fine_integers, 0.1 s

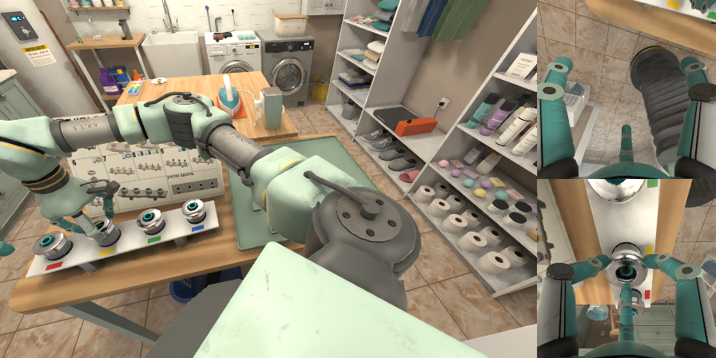R 564 -98 117, 0 0 -100, -24 97 0, 52, tips 0 -34 146, 29 17 146, -30 17 146. L 483 89 261, 0 0 -100, 0 -100 0, 142, tips 0 82 147, 71 -41 147, -71 -41 147. Base. Head -59 45. Camera 69 -70 557, 36 -61 -71, -86 -51 0
56399,-9779,11744,-3759,31169,-41,5234,0,-3436,14597,2941,1681,14603,-2959,1728,14591,48333,8894,26117,-31410,-15,32,14210,0,8201,14657,7110,-4105,14652,-7110,-4104,14653,0,0,0,-10338,7851

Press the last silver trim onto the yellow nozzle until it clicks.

56398,-9741,11003,-3759,31166,-29,3768,0,-1825,14122,941,681,13903,-991,568,13813,48319,8886,26125,-31412,-14,34,14210,0,8202,14656,7110,-4105,14652,-7110,-4104,14652,-6,-7,-4,-10334,7852
